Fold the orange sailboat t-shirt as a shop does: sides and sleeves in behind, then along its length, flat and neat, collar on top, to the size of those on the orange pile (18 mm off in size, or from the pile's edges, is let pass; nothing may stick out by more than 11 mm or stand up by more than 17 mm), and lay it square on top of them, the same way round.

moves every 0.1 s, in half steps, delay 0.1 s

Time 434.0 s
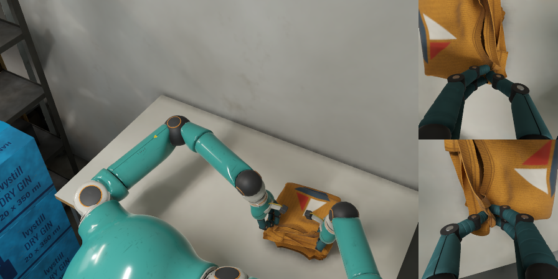C544 R571810457493593535547472584002t500491642i512509645m488511646e570751362 L533806468531594513453527416000t500504645i512495647m488491647e463751515

R500496503t500487503i500512501m500510501
R502494504498500499500t500488503i500509501
Rt500496502i500504501m500504501
R500496503500500497500t500500501m500501500
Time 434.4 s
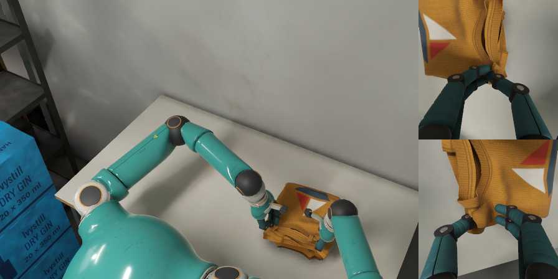C544 R571809457494594534548472584027t500477646i512521646m488521647e571751363 L533806468531594513453527416000t500504645i512495647m488491647e463751515

Rt500502499i500499500
Rt500501499i500499500m500499500
hold
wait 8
R497498498499500502500t500505500i500495500m500495500
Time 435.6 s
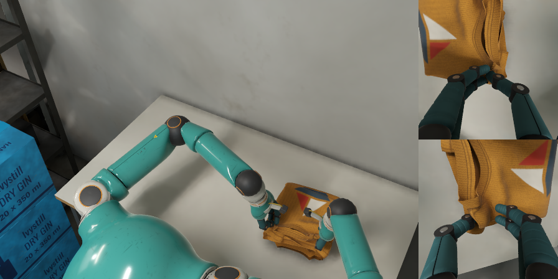C544 R571809457495594534547472583024t500478645i512520647m488520647e571751363 L533806468531594513453527416000t500504645i512495647m488491647e463751515

R495496497
R496494495t500505500i500495500m500495500
R496494495t500505500i500495500m500494500
R498496496t500505500i500495500m500495500
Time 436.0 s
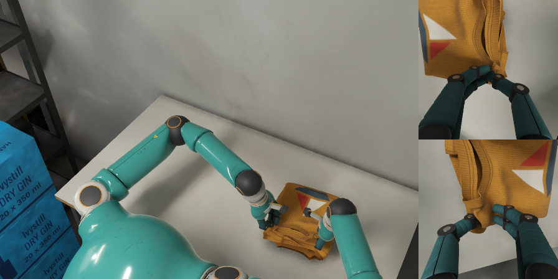C544 R571808456495594534548473584014t500483645i512515647m488515647e570751362 L533806468531594513453527416000t500504645i512495647m488491647e463751515

R498498496t500505500i500495500m500494500
R498500496t500505500i500495500m500494500
R498500496t500505500i500495500m500494500
Rt500505500i500494500m500493499
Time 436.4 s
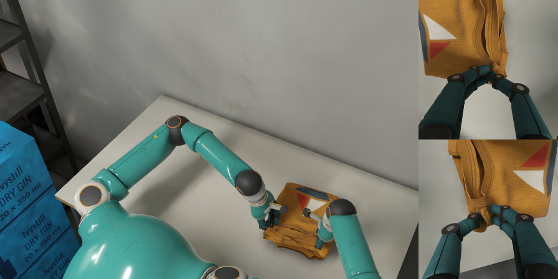C544 R570807456495594534548473584004t500489646i512509647m488509648e570750361 L533806468531594513453527416000t500504645i512495647m488491647e463751515

Rt500506500i500494500m500492499
Rt500502499i500493499m500491498
Rt500504498i500495499m500495498
Rt500516493i500488495m500486494
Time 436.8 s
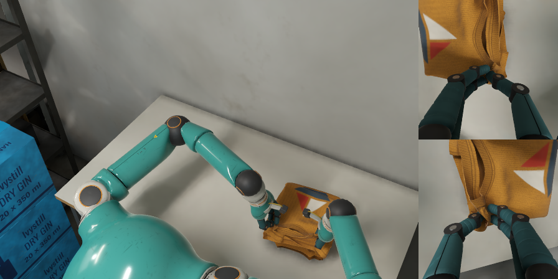C544 R570807455495594534547473584002t500488647i512506648m488507649e570750361 L533806468531594513453527416000t500504645i512495647m488491647e463751515

Rt500528486i500481490m500479489
Rt500534479i500475485m500472484
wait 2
Ri500477486
hold
R500498497 L500498500
R501494496 L500496500501500498500
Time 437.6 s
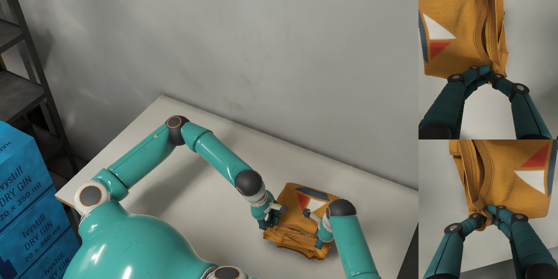C544 R570807455495594534547473584000t500491646i512504647m488507648e570750361 L533805468531594513453527416000t500504645i512495647m488491647e463751515

R499492494501500498500 L501494498
R500492493 L501496498503500500500
R500490493501500498500 L501494498503500500500
R500490493501502498500 L501494498503500500500
